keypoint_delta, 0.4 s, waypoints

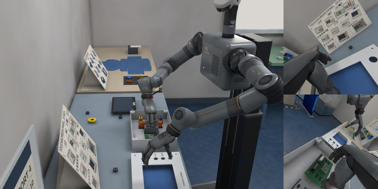R 61 822 1454, 1 100 0, 18 0 -98, 63, tips 17 7 124, 27 86 125, 6 87 125, -16 87 121. L 73 776 1066, 0 100 1, 97 -1 26, 96, tips 17 13 122, 29 -106 123, 6 -107 124, -18 -107 121. Base. Camera 928, 0 41 91, 100 -1 0

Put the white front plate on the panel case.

R500500499501499495499500504t500499500i500501500m500500500r500500500 L500500500500500499500500501t500500500i500500500m500500500r500500500 B523502609
